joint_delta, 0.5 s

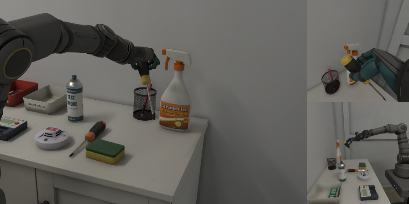R joints 100 21 92 105 106 -24 -69, 570 -169 236, 69 22 -69, 45 -88 18, 28, tips 12 18 104, 18 58 105, 4 58 106. Torso joints 432. Camera -359 -497 517, 89 28 -37, 32 -95 5

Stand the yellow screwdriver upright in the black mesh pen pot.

R385665477470051595817485t501513497i500493498m500494498
